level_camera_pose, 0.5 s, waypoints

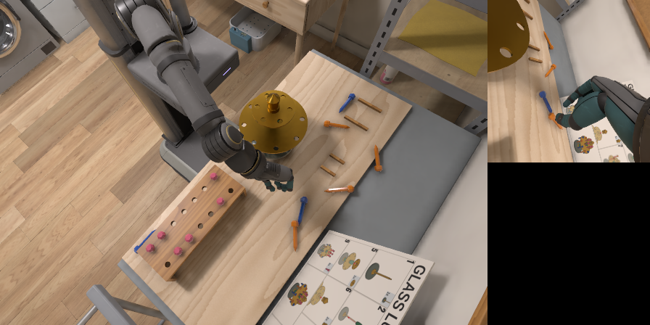R 31 669 201, 4 97 -24, 99 -6 -9, 8, tips 13 24 104, 13 51 104, 5 37 61. Base. Camera 804, -8 92 38, 100 8 0
R508667300504597476599494491008t500500500i500500500m500500500 B500500500

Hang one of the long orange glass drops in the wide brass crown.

R518685279498591458600500495012t499499501i499505501m500500501
